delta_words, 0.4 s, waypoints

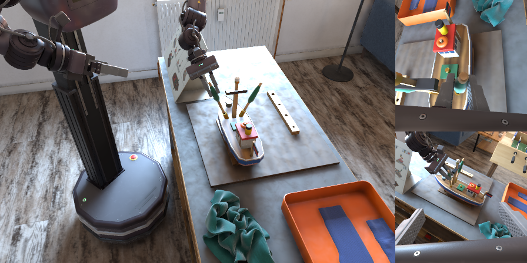R -225 462 715, 74 52 44, 63 -28 -73, 110. L 52 712 943, 42 71 -57, -91 37 -20, 19. Base. Camera 945, -1 69 72, 100 1 0

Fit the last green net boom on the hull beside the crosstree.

R away 1 L right 5 down 13 close 19 B500500500
